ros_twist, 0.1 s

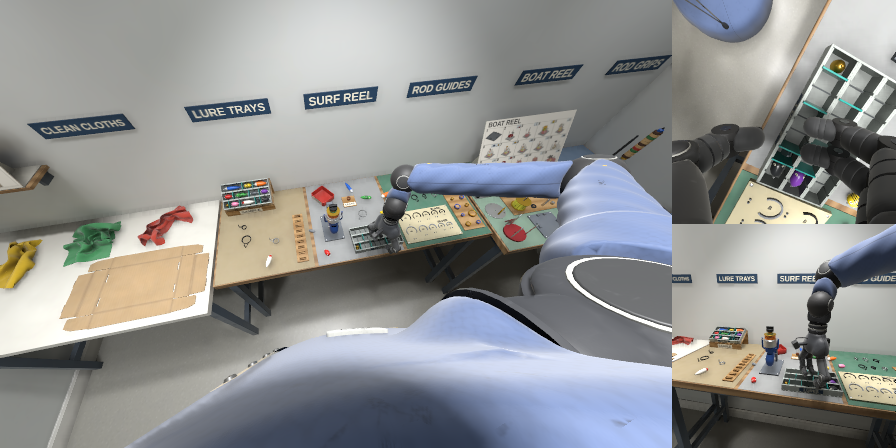R 531 -343 73, 0 1 -100, 93 36 0, 37, tips 0 -31 159, 15 29 160, -15 29 160. Head -15 56. Camera 123 -27 937, 54 -14 -83, -26 -97 0

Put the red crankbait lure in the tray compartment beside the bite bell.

twist: {linear: {x: -0.030, y: 0.260, z: 0.004}, angular: {x: 0.06, y: -0.04, z: 1.38}}
gripper: {position: 0.037}
thumb: {thumb_x: 0.000, thumb_y: 0.000, thumb_z: 0.000}
index: {index_x: 0.000, index_y: 0.000, index_z: 0.000}
middle: {middle_x: 0.000, middle_y: 0.000, middle_z: 0.000}
head: {pan: 0.00, tilt: 0.00}
